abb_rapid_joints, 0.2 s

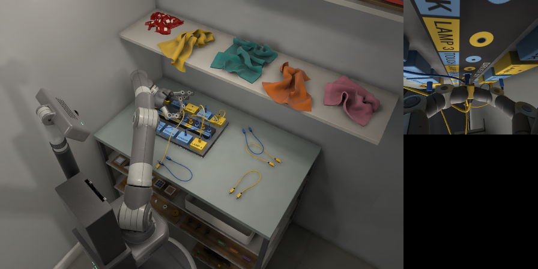R joints -38 53 25 59 -114 133 -5, 606 347 74, 36 -73 -58, 93 36 11, 6, tips 0 -16 156, 30 126 155, 0 13 159, -30 126 156. Torso joints 532. Base. Camera -233 -691 1381, 46 48 -74, 73 -69 0
MoveAbsJ [-38.4,53.0,25.3,59.0,-113.8,133.3,-5.2], vmax, fine, tool0;
g_MoveTo 6.1;
Set_thumb [0.0,-16.0,156.4];
Set_index [30.3,126.3,155.5];
Set_middle [0.0,13.5,158.8];
Set_ring [-30.3,125.6,155.7];
Set_torso [532.4];
Set_base [0.0,0.0,0.0];

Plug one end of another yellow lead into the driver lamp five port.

MoveAbsJ [-38.3,53.3,25.4,59.1,-113.7,133.0,-4.8], vmax, fine, tool0;
g_MoveTo 0.0;
Set_thumb [0.0,-4.2,150.1];
Set_index [30.3,126.4,155.4];
Set_middle [0.0,-6.0,147.2];
Set_ring [-30.3,126.0,155.6];
